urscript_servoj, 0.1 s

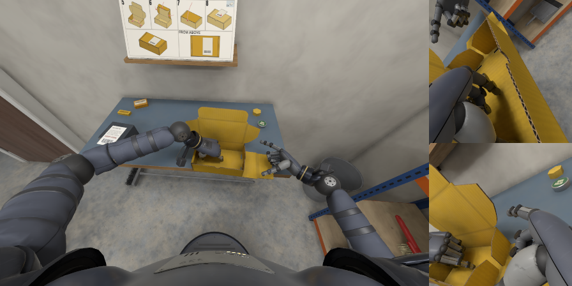R joints -17 37 2 111 110 -39 1, 433 -193 929, 7 96 -26, 100 -5 6, 83, tips 16 -13 123, 24 127 112, 6 43 74, -10 40 66, -22 39 60. L joints 56 33 -75 100 76 -54 -40, 473 12 867, 17 -2 -98, 9 100 -1, 49, tips 13 -4 124, 15 -91 126, 6 -44 73, -10 -40 65, -22 -39 59. Torso joints 728. Base. Head 0 52. Camera 123 0 1433, 62 0 -79, 0 -100 0
servoj([-0.3011, 0.6521, 0.0338, 1.9287, 1.9192, -0.6781, 0.0202]) # right
rq_move(34) # right
set_thumb([0.016, -0.013, 0.123]) # right
set_index([0.024, 0.127, 0.112]) # right
set_middle([0.006, 0.043, 0.074]) # right
set_ring([-0.010, 0.040, 0.066]) # right
set_little([-0.022, 0.039, 0.060]) # right
servoj([0.9768, 0.5759, -1.3173, 1.7421, 1.3327, -0.9370, -0.7050]) # left
rq_move(126) # left
set_thumb([0.013, -0.004, 0.124]) # left
set_index([0.015, -0.091, 0.126]) # left
set_middle([0.006, -0.044, 0.073]) # left
set_ring([-0.010, -0.040, 0.065]) # left
set_little([-0.022, -0.039, 0.059]) # left
set_torso([0.728])
set_base([0.000, 0.000, 0.0000])
set_head([-0.0001, 0.9060])

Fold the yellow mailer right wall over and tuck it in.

servoj([-0.3164, 0.6895, 0.0353, 1.9544, 1.8755, -0.6769, 0.0038]) # right
rq_move(28) # right
set_thumb([0.015, -0.013, 0.123]) # right
set_index([0.025, 0.133, 0.108]) # right
set_middle([0.006, 0.044, 0.075]) # right
set_little([-0.021, 0.039, 0.059]) # right
servoj([0.9630, 0.5746, -1.3219, 1.7181, 1.3435, -0.9277, -0.7316]) # left
rq_move(116) # left
set_thumb([0.015, -0.001, 0.124]) # left
set_index([0.015, -0.093, 0.126]) # left
set_little([-0.021, -0.040, 0.058]) # left
set_head([0.0013, 0.9058])
